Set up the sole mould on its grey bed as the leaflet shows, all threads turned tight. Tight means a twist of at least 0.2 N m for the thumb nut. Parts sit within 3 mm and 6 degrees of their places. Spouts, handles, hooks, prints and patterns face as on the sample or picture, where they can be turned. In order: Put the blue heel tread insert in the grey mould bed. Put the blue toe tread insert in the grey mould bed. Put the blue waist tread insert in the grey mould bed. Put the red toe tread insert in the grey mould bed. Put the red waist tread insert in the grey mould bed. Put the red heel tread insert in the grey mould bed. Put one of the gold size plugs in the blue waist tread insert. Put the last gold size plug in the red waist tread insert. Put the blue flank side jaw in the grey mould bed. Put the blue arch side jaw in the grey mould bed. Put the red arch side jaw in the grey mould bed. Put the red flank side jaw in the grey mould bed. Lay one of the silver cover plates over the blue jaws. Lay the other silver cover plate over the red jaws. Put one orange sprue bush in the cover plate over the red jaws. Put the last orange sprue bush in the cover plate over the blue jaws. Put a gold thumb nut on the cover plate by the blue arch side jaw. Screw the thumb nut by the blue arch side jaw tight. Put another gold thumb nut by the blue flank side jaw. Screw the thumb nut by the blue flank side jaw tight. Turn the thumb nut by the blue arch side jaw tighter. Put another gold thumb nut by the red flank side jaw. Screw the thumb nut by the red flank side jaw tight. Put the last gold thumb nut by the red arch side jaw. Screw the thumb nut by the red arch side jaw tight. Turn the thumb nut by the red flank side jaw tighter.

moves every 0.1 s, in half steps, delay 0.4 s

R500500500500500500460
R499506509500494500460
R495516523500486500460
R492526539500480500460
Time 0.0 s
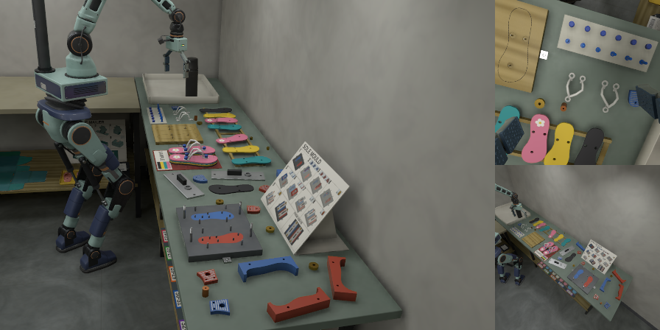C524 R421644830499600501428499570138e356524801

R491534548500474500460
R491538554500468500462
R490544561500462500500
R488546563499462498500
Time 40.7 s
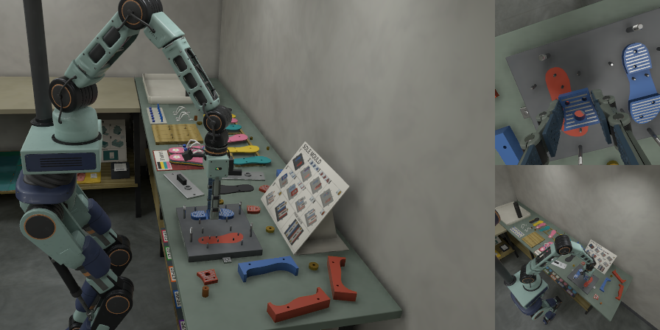C524 R487675564500600499476501597040e432539579

R496528542500498500500
R497542522
R500548506
R502540499
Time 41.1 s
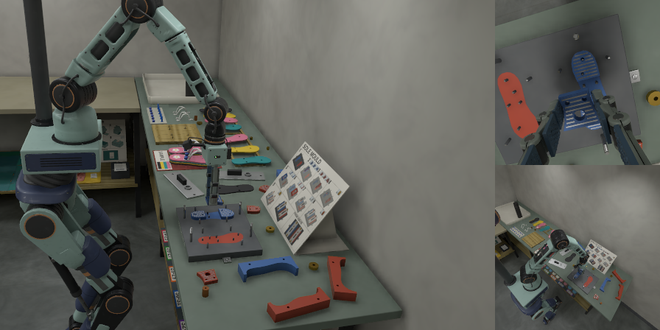C524 R484675584500600499474500597040e431536588

R500528500
R500514500
hold
hold
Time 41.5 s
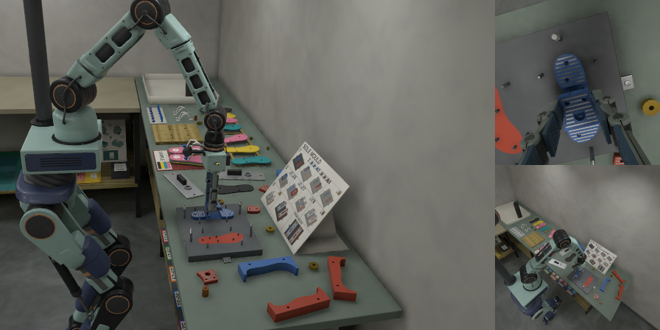C524 R484684587499600500473500596040e436540590

hold
R498500501
R497502499
R497504499501500497500
R497506499
R500508500
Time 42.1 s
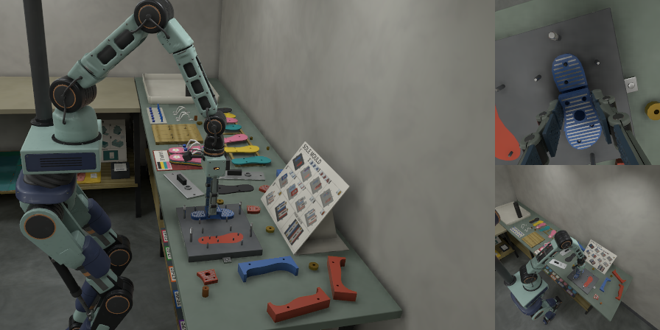C524 R484687587500600500473500596040e439542590

R501510502
R501512502
R500512500
R500512500
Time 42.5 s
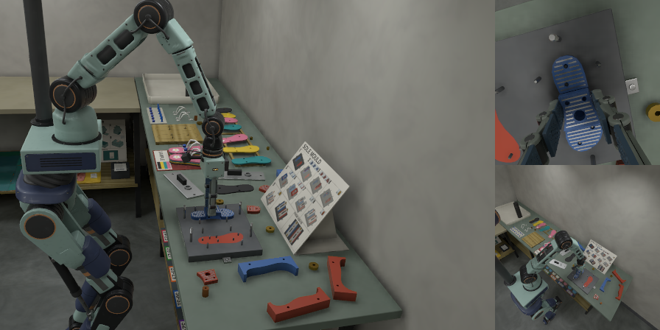C524 R483688587501600500473500596040e439542589

R497510499
R500508500
R500508500
hold
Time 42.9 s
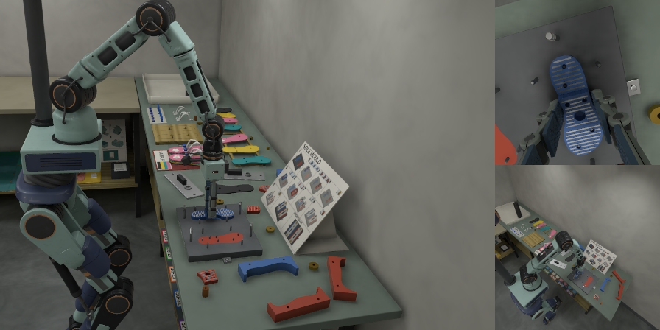C524 R484690588501600500473500596040e440544589

R500500500
hold
hold
hold
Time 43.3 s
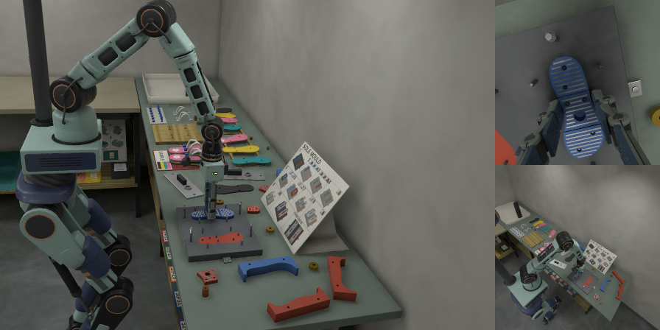C524 R484691587501600500473500596040e441545589

hold
hold
R500500500500500500510
R500500500498500501509
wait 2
R499488498
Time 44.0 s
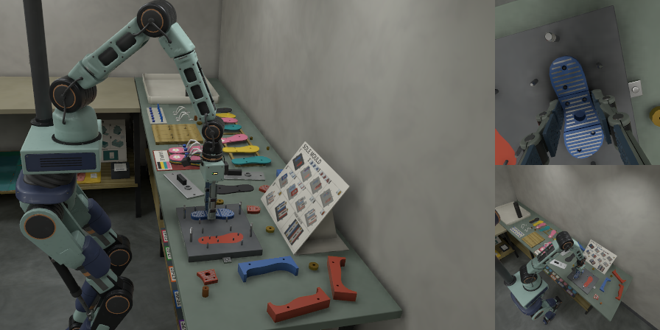C524 R484691587501600500473500596040e441545589

R500468500
R507448508502506499517
R519438523502516499500
R527446535499522498500
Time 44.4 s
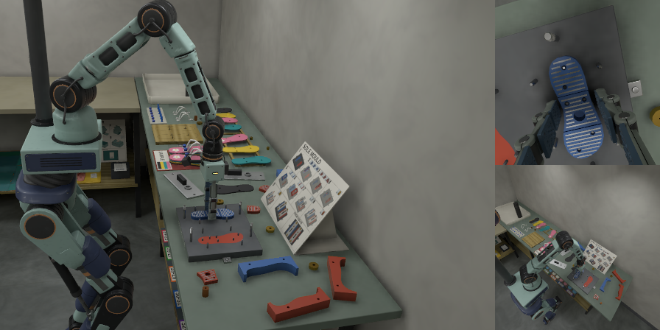C524 R484691587501600499473501596049e441545590

R534462543499528498500
R541476551501536497500
R549490561501542496500
R551498567499544496500
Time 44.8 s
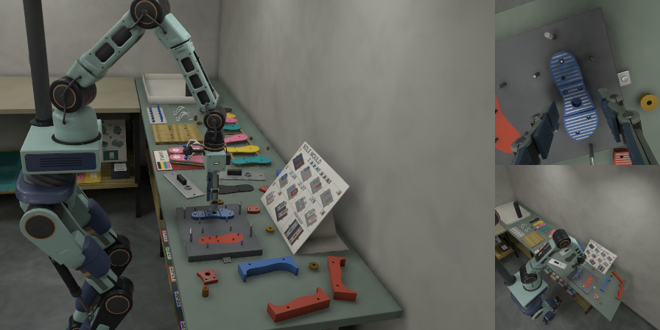C524 R485681590501600500479500598060e435539592

R555498572501546496500
R557498571501548496500
R557500571498550494500
R558500575498550494500
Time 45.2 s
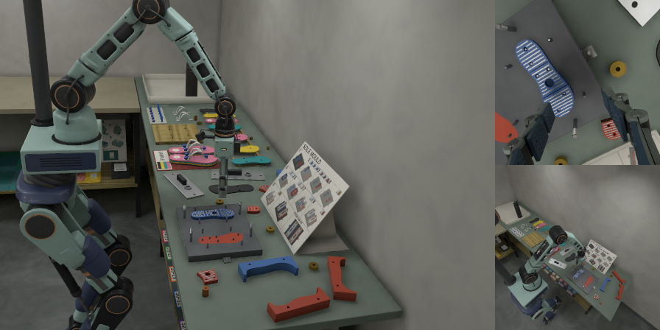C524 R494675600503600500504500600066e436538601

R556498576498550494500
R557498571498550494500
R557498573498548494500
R554498570499546496500
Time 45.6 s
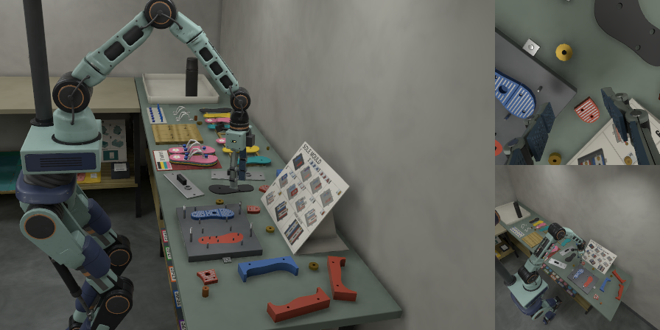C524 R506675616505600497540501592066e440544615

R553498566499546496500
R547500560499542496500
R539500552499536496500
R530504538499526496500
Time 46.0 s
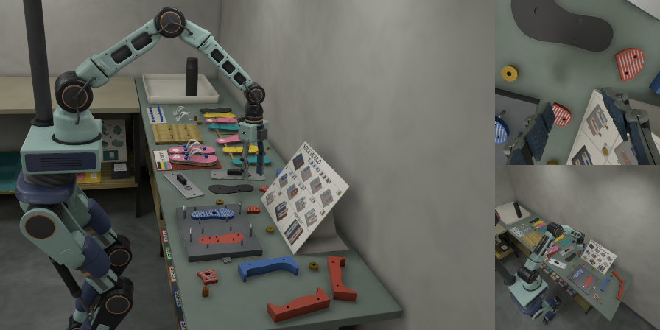C524 R519675632506600493571501570066e444554629

R521510529499518498500
R512512517499510498500
R506506506499504498500
hold
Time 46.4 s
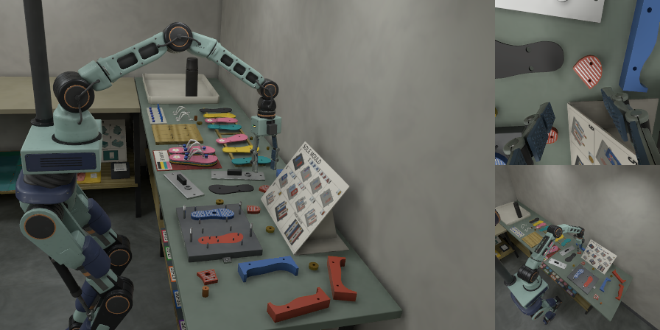C524 R529675645504599490589501545066e448567638

R500500500
hold
R500508500500500500494
R498522501
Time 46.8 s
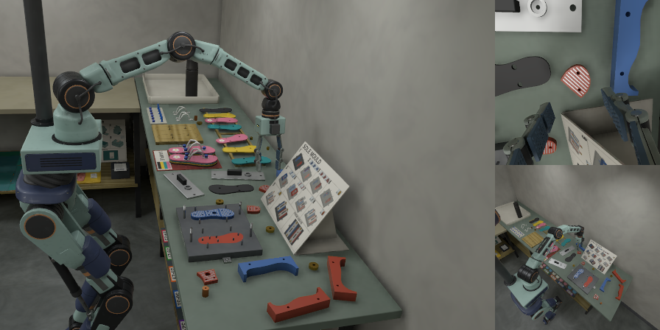C524 R532676649504599489593500536066e450573640

R498536501
R499546503502498499500
R499550503
R498552501
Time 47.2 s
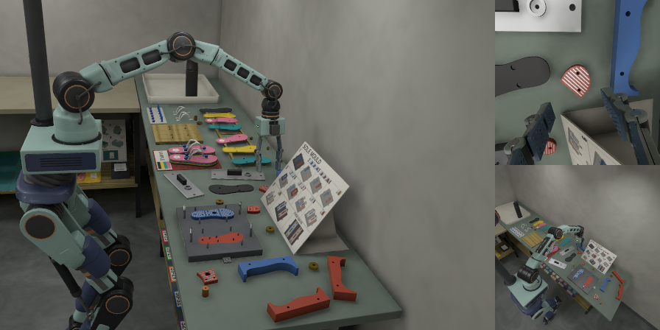C524 R532677649504599489593500536061e450574641

R500546500
R502538499
R500530500
R500522500
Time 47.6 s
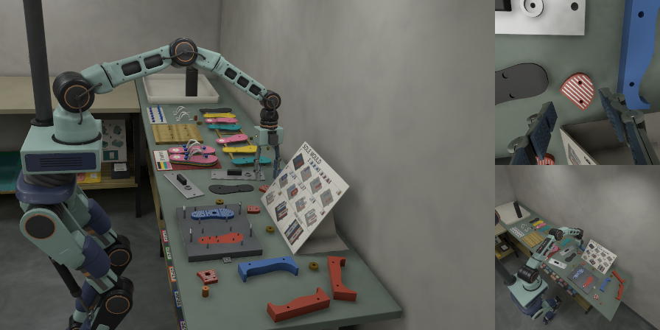C524 R532688650504599489593500537060e451578641

R500514500
hold
hold
R500498500500500500480
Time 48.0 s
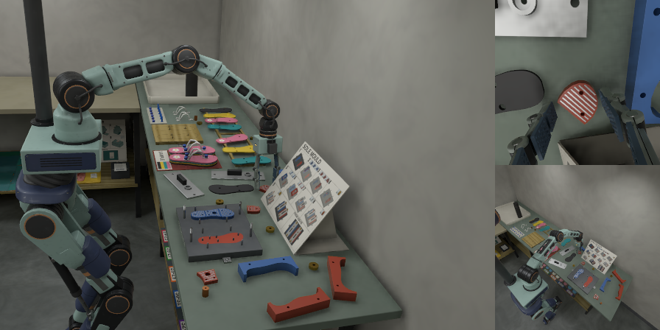C524 R532695650504599489593500537060e453584641

R500500500
hold
hold
hold
hold
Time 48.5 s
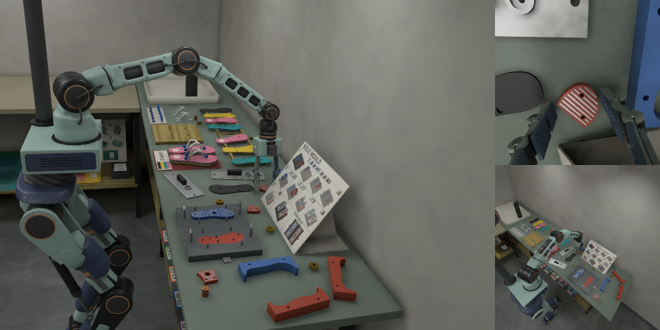C524 R532697650504599489593500537060e453585641

hold
hold
R500478500
R500452500
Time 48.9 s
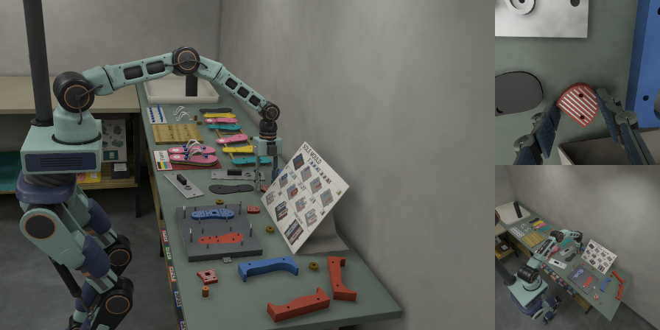C524 R532697650504599489593500537051e453585641

R500428500
R499416496
R497406484498504501500
R491402469498506501500
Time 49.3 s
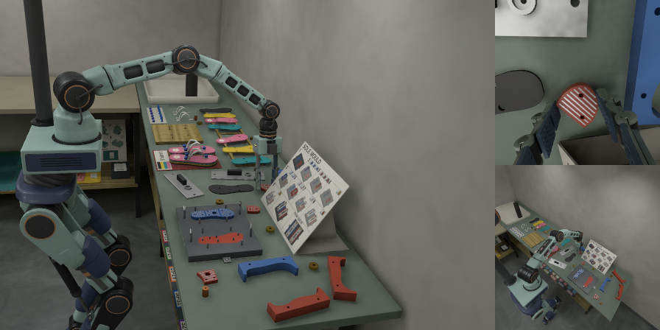C524 R532694650505599489593500537050e453584641

R485414452501510502500
R483430438501512502500
R479460427500514500500
R477488421500516500500
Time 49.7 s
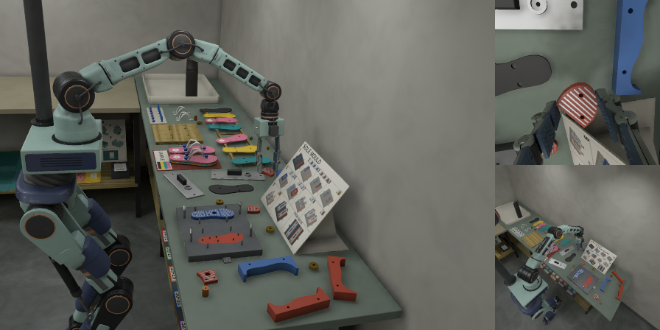C524 R531675648505599489594499535050e449572640

R475506411500518500500
R472514402498520501500
R470518398498520501500
R470518398500520500500
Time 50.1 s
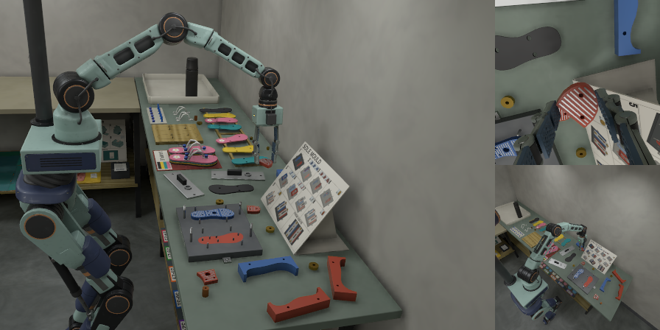C524 R527663634504599489596499527050e445559635

R470518398501520502500
R469518399499520503500
R470518396498520501500
R470518396500520500500
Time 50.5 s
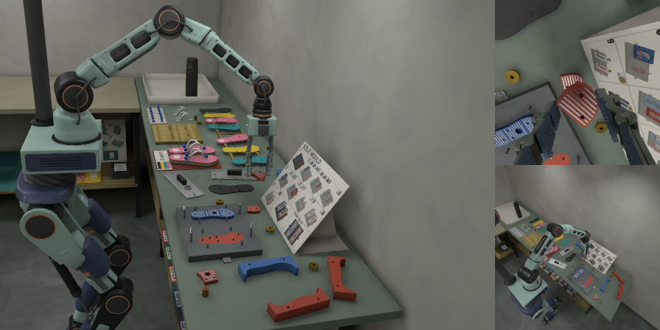C524 R521666612502599488599499512050e443553628

R470518396500520500500
R469520399500520500500
R470518402498520501500
R473518410498518501500
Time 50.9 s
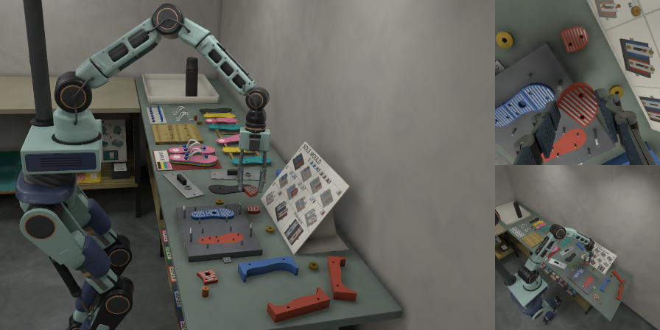C524 R514670590500599488600500497050e445551619

R480522431499514498500
R485528452499510498500
R491540474
R497548491
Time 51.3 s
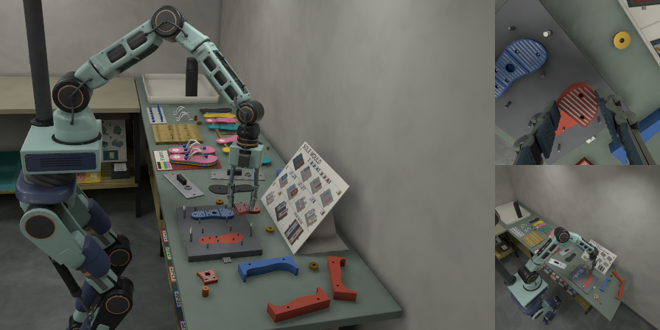C524 R508674568498599489598500482050e447551609

R499540498
R500526500
R500512500
hold
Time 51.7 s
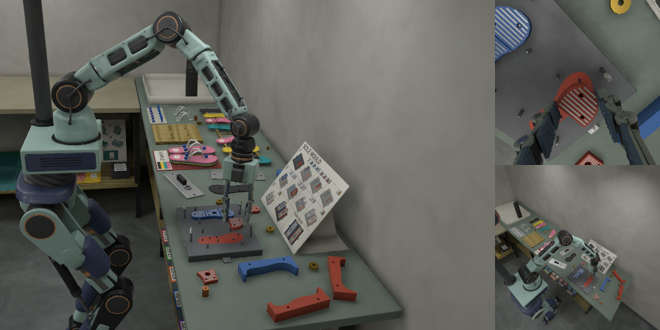C524 R505682559498599489597500476050e449554603

hold
hold
R501500502
R503502503
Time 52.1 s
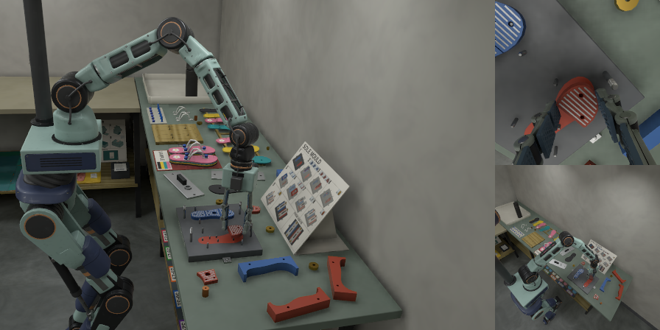C524 R505687559498599488597499476050e452558603

R503504503501500502500
R501508502
R500508500
R500510500
R500510500
R500510500
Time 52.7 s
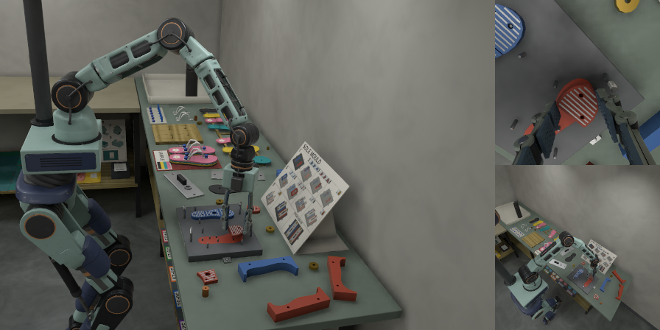C524 R505687560497599489597500476050e452559603

R501510502
R500508500
R500508500
R500508500
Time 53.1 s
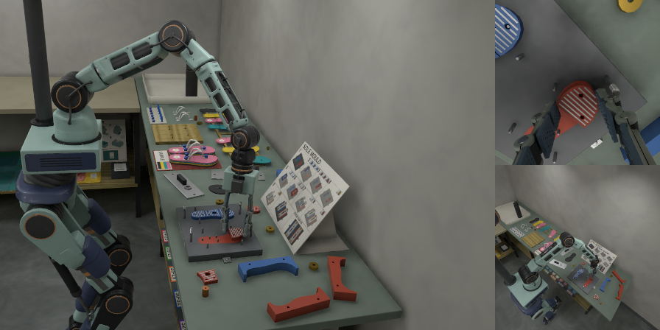C524 R505689560497599489597500476050e453560603

R500510500
R500500500
hold
hold
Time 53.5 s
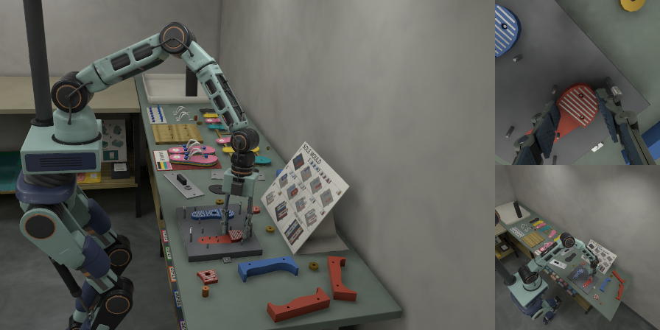C524 R505691560497599489597500476050e454561602

hold
hold
hold
R500500500500500500510
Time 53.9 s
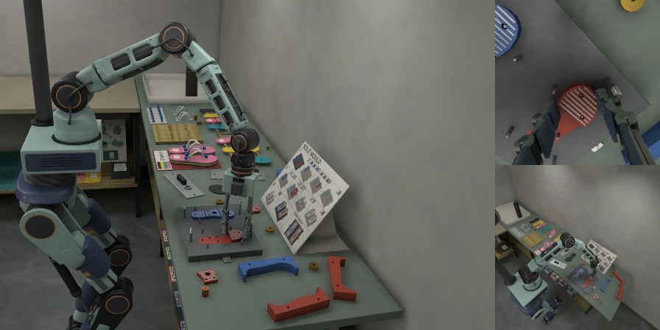C524 R505691560497599489597500476050e454561602

R500500500500500500509
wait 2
R500492500
R500472500
R500452500500500500494
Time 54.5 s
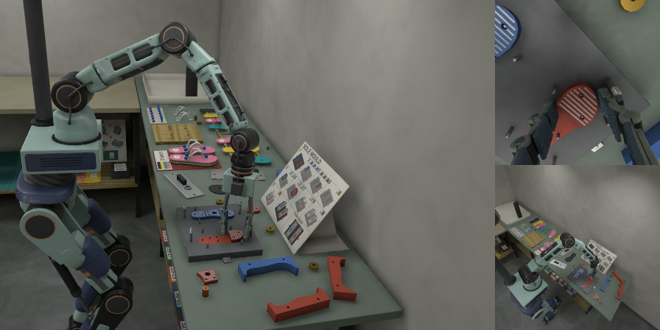C524 R505691560497599489597500476061e454561602

R498440501
R497442492
R495456480500496500500
R490476465503490501500
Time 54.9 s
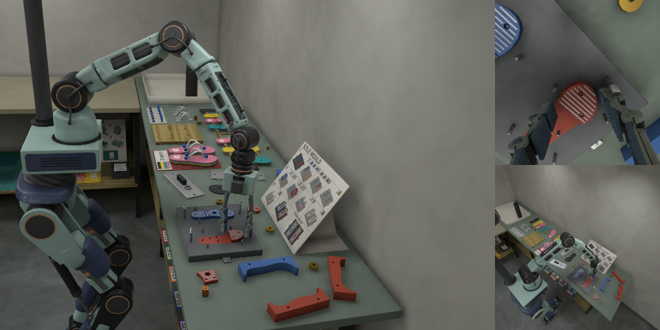C524 R505688560497599489597500476060e453560603

R484490448504484501500
R480496431506478500500
R475498418506476500500
R472500408506474500500
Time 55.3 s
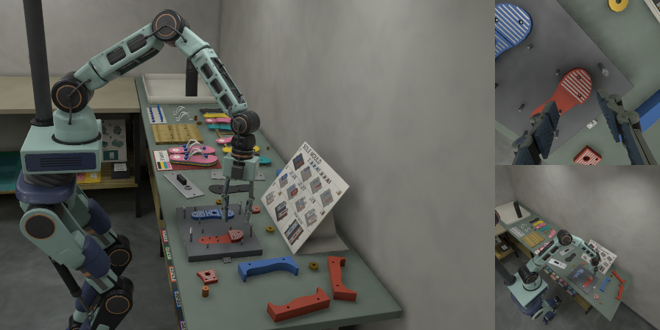C524 R504677558498599489597500477054e448553603

R469500407506472500500
R469500407506472500500
R472500414507474502500
R475500422505476502500
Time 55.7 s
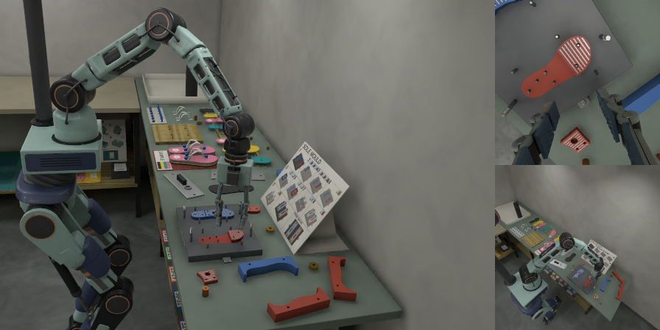C524 R500675544499600492600500492054e446551591

R479500433504480501500
R484504448503484501500
R489510463502490499500
R495512480502494499500
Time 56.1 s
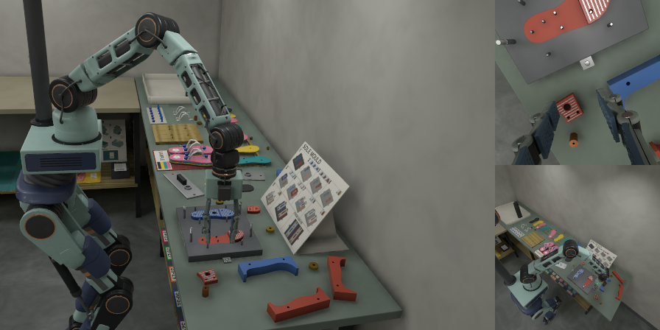C524 R494675524500600497599500513054e443553574

hold
R499502498
hold
hold
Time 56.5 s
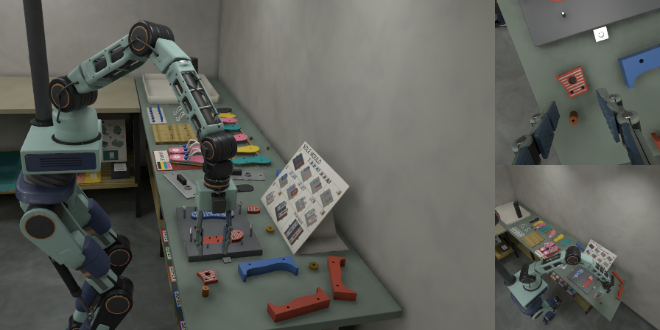C524 R490676512500600500597500525054e441556565

R500514500498496501500
R500530500498494501500
R502544499500492500500
R502548499500490500500
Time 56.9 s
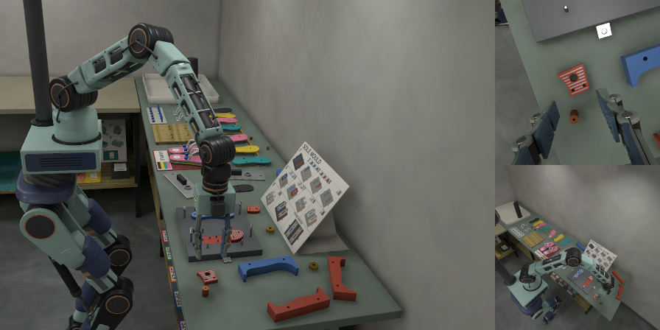C524 R490677511500600501597500526054e441557563

R502550499500490500500
R500548500500492500500
R499542498
R500534500
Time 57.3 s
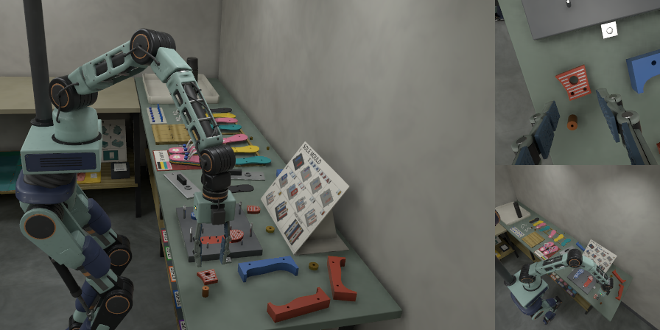C524 R490684511500600500595500531053e443560562

R501528502
R502518499
R500510500
hold
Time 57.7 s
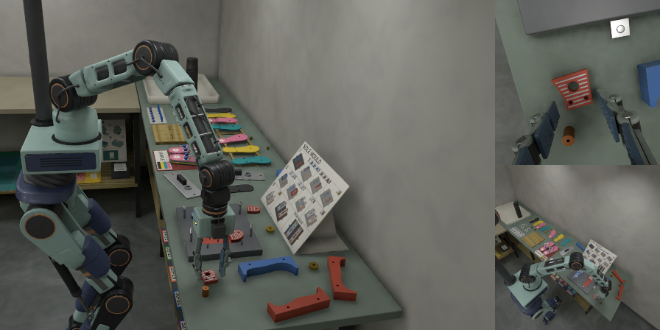C524 R490694511499600500594501535054e445566560

hold
R500498500500500500474
hold
R500500500
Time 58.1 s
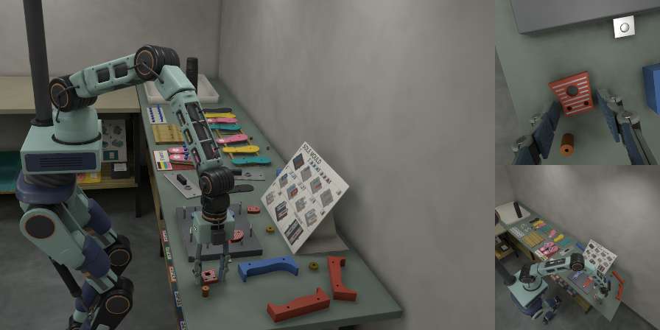C524 R490697511500600500594500535054e446569559

hold
hold
hold
hold
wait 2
